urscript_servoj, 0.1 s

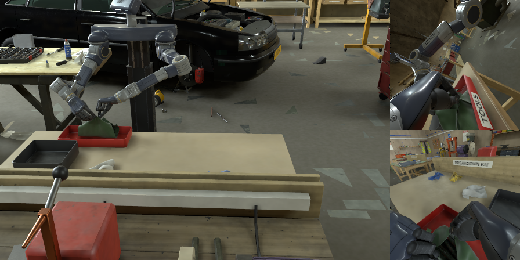R joints 28 52 -33 67 72 -81 1, 598 -121 961, -25 61 -75, 93 38 -1, 0, tips 14 41 125, 19 54 126, 4 51 125, -13 47 122, -28 49 110. L joints 20 86 -110 82 -27 13 84, 523 -112 924, 39 -40 -83, 13 92 -38, 0, tips 10 -43 125, 17 -50 125, 6 -45 63, -10 -43 56, -22 -42 51. Torso joints 561. Base. Camera 2424 521 1744, -90 -5 -43, -5 100 -1
servoj([0.4973, 0.9074, -0.5709, 1.1630, 1.2508, -1.4127, 0.0238]) # right
rq_move(255) # right
set_thumb([0.014, 0.041, 0.125]) # right
set_index([0.019, 0.054, 0.126]) # right
set_middle([0.004, 0.051, 0.125]) # right
set_ring([-0.013, 0.047, 0.122]) # right
set_little([-0.028, 0.049, 0.110]) # right
servoj([0.3563, 1.5030, -1.9282, 1.4267, -0.4721, 0.2229, 1.4598]) # left
rq_move(255) # left
set_thumb([0.010, -0.043, 0.125]) # left
set_index([0.017, -0.050, 0.125]) # left
set_middle([0.006, -0.045, 0.063]) # left
set_ring([-0.010, -0.043, 0.056]) # left
set_little([-0.022, -0.042, 0.051]) # left
set_torso([0.561])
set_base([0.000, 0.000, 0.0000])

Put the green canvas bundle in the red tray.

servoj([0.4931, 0.9110, -0.5698, 1.1512, 1.2523, -1.4090, 0.0176]) # right
set_thumb([0.017, 0.067, 0.114]) # right
set_index([0.019, 0.036, 0.119]) # right
set_middle([0.004, 0.045, 0.123]) # right
set_ring([-0.013, 0.048, 0.122]) # right
servoj([0.3496, 1.5110, -1.9337, 1.4234, -0.4719, 0.2201, 1.4632]) # left
set_thumb([0.018, -0.076, 0.109]) # left
set_index([0.023, -0.019, 0.108]) # left
set_ring([-0.011, -0.043, 0.056]) # left
set_little([-0.021, -0.042, 0.051]) # left
